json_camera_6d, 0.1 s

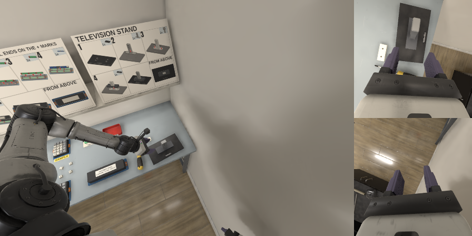R 185 488 553, -47 19 86, 57 -68 46, 48. L -162 163 809, 54 19 82, 49 72 -49, 60. Base. Head 40 56. Camera 913, 0 -56 -83
{"right": {"position": [0.185, 0.488, 0.553], "rotation": [-0.671, -0.710, -0.215, 0.570, -0.679, 0.462], "gripper": 0.048}, "left": {"position": [-0.162, 0.163, 0.809], "rotation": [0.684, -0.665, -0.300, 0.489, 0.723, -0.487], "gripper": 0.060}, "base": [0.000, 0.000, 0.000], "head": [0.697, 0.976]}

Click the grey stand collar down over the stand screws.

{"right": {"position": [0.186, 0.488, 0.553], "rotation": [-0.671, -0.710, -0.215, 0.570, -0.679, 0.462], "gripper": 0.048}, "left": {"position": [-0.162, 0.163, 0.807], "rotation": [0.683, -0.665, -0.301, 0.488, 0.723, -0.489], "gripper": 0.060}, "base": [0.000, 0.000, 0.000], "head": [0.696, 0.976]}
